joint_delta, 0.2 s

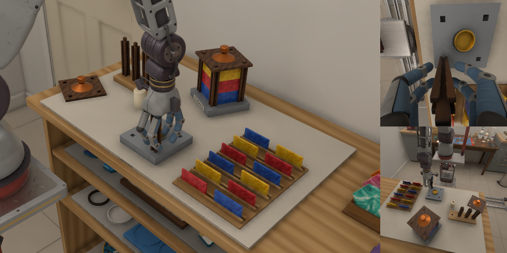R joints 11 33 130 1 16 -11, 609 -77 944, 0 0 -100, 100 0 0, 41, tips 18 -27 147, 18 30 146, -18 21 147, -18 -23 147. Torso joints 534. Camera -44 -733 1624, 62 54 -57, 68 -73 5

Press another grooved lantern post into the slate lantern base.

R500500500500500500504t500498500i500502500m500507500r500495500
